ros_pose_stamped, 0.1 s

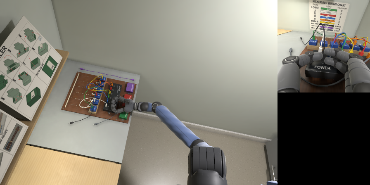R 555 -802 63, 98 0 -20, 1 -100 5, 3, tips 0 -14 159, 15 10 161, -15 12 162. Base. Camera 391 41 1557, -1 -56 -83, -98 -16 12
pose: {position: {x: 0.5550, y: -0.8022, z: 0.0628}, orientation: {x: 0.775, y: 0.021, z: 0.632, w: 0.017}}
gripper: {position: 0.0031}
thumb: {thumb_x: 0.0000, thumb_y: -0.0143, thumb_z: 0.1595}
index: {index_x: 0.0152, index_y: 0.0100, index_z: 0.1605}
middle: {middle_x: -0.0152, middle_y: 0.0125, middle_z: 0.1620}
base: {forward: 0.0000, left: 0.0000, turn_left: 0.000}

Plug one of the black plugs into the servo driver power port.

pose: {position: {x: 0.5526, y: -0.8021, z: 0.0603}, orientation: {x: 0.765, y: 0.017, z: 0.643, w: 0.013}}
gripper: {position: 0.0000}
thumb: {thumb_x: 0.0000, thumb_y: -0.0005, thumb_z: 0.1507}
index: {index_x: 0.0152, index_y: -0.0008, index_z: 0.1544}
middle: {middle_x: -0.0152, middle_y: 0.0005, middle_z: 0.1550}
base: {forward: 0.0000, left: -0.0001, turn_left: 0.000}
